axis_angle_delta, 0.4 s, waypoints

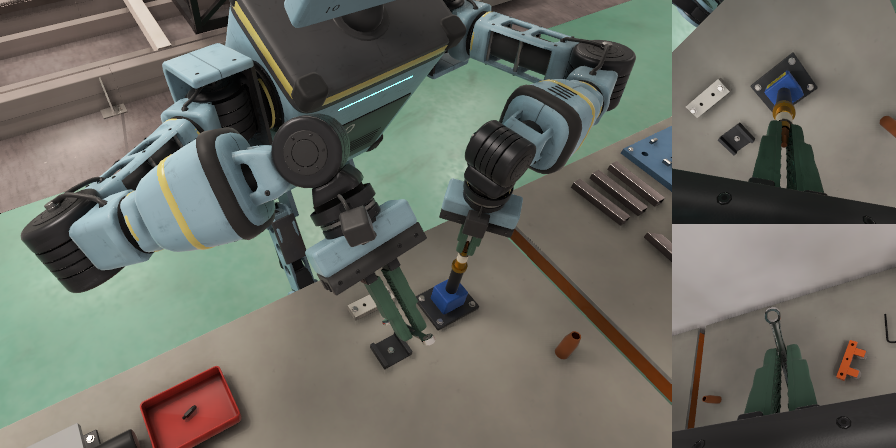R 554 -288 1208, 76 5 -65, -8 -98 -16, 8. L 439 -20 1012, 0 0 -100, 84 54 0, 7. Base. Camera 713 -511 1691, -50 39 -77, 60 80 2

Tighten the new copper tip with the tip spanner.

right position: 0.0 0.0 0.0; gripper: 0.0
left position: 0.1 0.0 0.0; rotation: -0.03 -0.03 -1.00 8.2; gripper: 0.0
base: 0.0 0.0 0.0
